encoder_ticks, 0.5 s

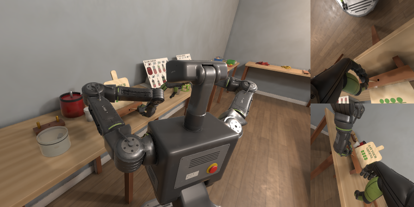R joints -52 123 69 108 125 -44 -34, 476 -143 164, 31 15 -94, 27 93 24, 46, tips 15 16 124, 21 77 126, 4 77 125, -13 78 121, -27 80 109. L joints 107 19 -91 121 69 -95 -47, 448 48 99, 90 33 -29, 15 39 91, 12, tips 15 -30 125, 25 -57 126, 6 -57 125, -10 -43 56, -22 -42 51. Torso joints 223. Base. Camera -306 305 548, 81 -38 -45, -39 -92 8
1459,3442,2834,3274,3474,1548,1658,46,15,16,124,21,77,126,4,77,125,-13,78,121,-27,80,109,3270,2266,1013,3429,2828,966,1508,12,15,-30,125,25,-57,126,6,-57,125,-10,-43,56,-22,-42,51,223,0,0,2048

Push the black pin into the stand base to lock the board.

1459,3442,2834,3275,3474,1548,1658,47,15,16,124,21,77,126,4,77,125,-12,77,121,-27,79,109,3262,2257,990,3428,2806,956,1526,0,17,-43,121,22,-48,123,6,-53,123,-10,-43,55,-21,-42,51,223,0,0,2048
